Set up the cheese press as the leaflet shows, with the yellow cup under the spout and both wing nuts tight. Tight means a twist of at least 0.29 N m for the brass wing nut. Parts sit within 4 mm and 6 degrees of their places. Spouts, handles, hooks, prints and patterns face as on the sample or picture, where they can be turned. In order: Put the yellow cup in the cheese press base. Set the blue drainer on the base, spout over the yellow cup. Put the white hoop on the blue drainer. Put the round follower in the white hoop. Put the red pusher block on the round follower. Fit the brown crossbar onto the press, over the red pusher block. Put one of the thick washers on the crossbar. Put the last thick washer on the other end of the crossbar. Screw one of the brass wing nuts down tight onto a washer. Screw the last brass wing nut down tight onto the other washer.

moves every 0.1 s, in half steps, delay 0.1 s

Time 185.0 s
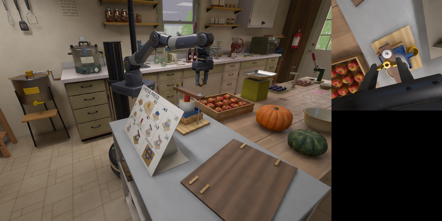C526 R551573470500600500410500457042e489514529

hold
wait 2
R498500501
R497504499
R497508499
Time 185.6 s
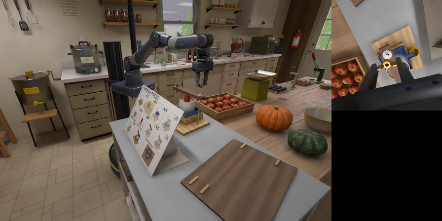C526 R551574470500600500410500457042e489514529

R497510499
R498510501
R498510501
R498510501
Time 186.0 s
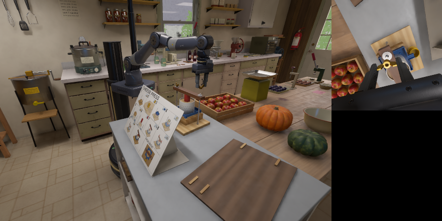C526 R551576470500600500410500457042e489514528

R498510501
R498510501
R498510501
R498510501
